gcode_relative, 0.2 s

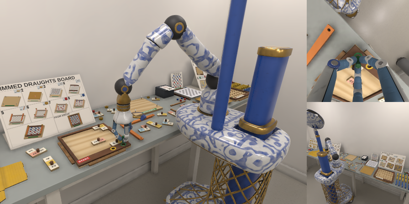R 245 433 50, 1 2 -100, -25 97 2, 8, tips 0 -11 146, 11 6 145, -11 6 146. Base. Camera -431 859 542, 69 -62 -36, -66 -75 3

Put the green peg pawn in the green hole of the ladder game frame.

G91 G1 X-0.4 Y0.4 Z-0.4 A0.0 B0.0 C0.0 S0.0
M100 (thumb) 0.0 -1.0 0.1
M100 (index) 1.0 0.9 0.0
M100 (middle) -1.0 0.9 0.0
